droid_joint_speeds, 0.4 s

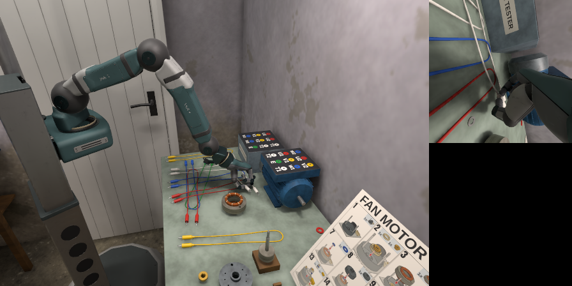R joints 46 61 99 -26 -43, 480 -453 12, -11 -48 -87, 98 -22 0, 1, tips 18 36 106, 18 59 108, 7 44 63. Torso joints 754. Base. Camera -112 -967 657, 56 67 -49, 75 -66 -3

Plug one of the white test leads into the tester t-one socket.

[0.00, -0.48, 0.22, 0.25, 0.00, 1.00, -0.002, -0.022, 0.015, -0.003, 0.018, 0.013, 0.000, 0.002, -0.002, 0.000, 0.000, 0.000, 0.000]
